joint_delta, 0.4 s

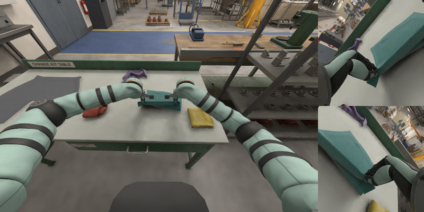R joints 58 31 -42 90 58 -99 83, 592 -98 281, 0 0 -100, 100 0 0, 0, tips 13 30 105, 18 42 105, 4 41 105. L joints 73 41 -67 91 66 -85 94, 592 100 281, 0 0 -100, -100 0 0, 0, tips 12 -29 104, 18 -40 105, 4 -40 105. Torso joints 245. Base. Head 0 42. Camera 141 2 751, 65 0 -76, 0 -100 0

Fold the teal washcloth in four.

Rt506540476i497474484m501487492 L500501500501501500500500t506461477i496526483m501514491 B500500500 E499500
